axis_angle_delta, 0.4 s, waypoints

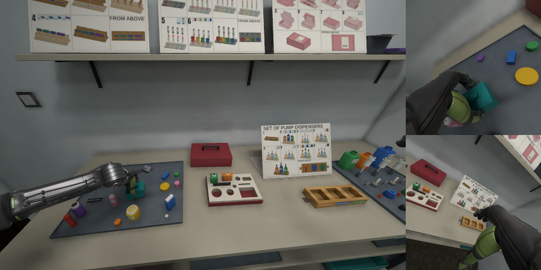R 333 -334 464, -1 0 -100, 100 0 -1, 96, tips 15 -12 123, 21 106 124, 4 106 125, -13 107 122, -28 104 102. L 474 403 70, 0 0 -100, -86 -51 0, 49, tips 15 -15 124, 23 -79 126, 6 -79 125, -10 -41 57, -22 -41 52. Base. Head 10 30. Camera 111 16 605, 85 15 -51, 17 -99 0

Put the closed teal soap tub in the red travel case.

right position: 0.0 0.0 0.0; thumb: 0.0 0.0 0.0; index: 0.0 0.0 0.0; ring: 0.0 0.0 0.0
left position: 1.5 -8.3 5.5; rotation: -0.05 0.10 -0.99 2.8; gripper: 3.4; thumb: 0.1 -2.2 -0.4; index: -0.1 1.1 -0.1; middle: -0.1 1.1 -0.2; ring: 0.0 0.0 -0.1; little: 0.0 -0.1 -0.2
base: 0.0 0.0 0.0
